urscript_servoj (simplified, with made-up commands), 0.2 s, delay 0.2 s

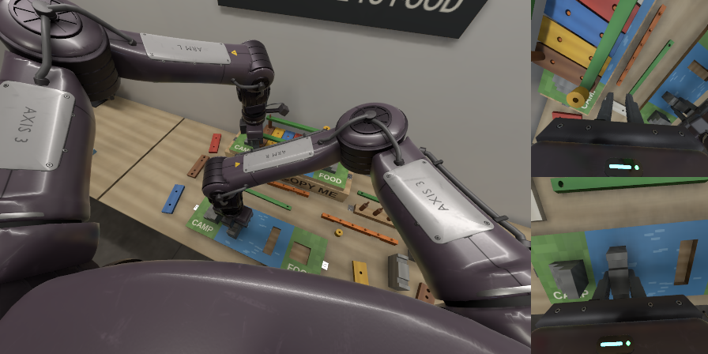R joints 90 -15 -113 88 -67 0 29, 324 136 55, 2 1 -100, -27 -96 -1, 30. L joints 112 17 -121 81 -69 24 -107, 553 101 194, 0 0 -100, -98 -18 0, 21. Torso joints 757. Base. Head 8 56. Camera 127 11 656, 55 7 -83, 13 -99 0
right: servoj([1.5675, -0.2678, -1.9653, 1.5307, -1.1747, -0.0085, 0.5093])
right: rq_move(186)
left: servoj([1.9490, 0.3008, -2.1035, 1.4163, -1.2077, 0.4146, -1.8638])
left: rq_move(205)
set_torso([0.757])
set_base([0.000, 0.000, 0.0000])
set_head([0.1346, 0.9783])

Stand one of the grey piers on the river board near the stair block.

right: servoj([1.5553, -0.2700, -1.9771, 1.5198, -1.1659, -0.0137, 0.5014])
right: rq_move(159)
set_base([0.000, 0.000, -0.0002])
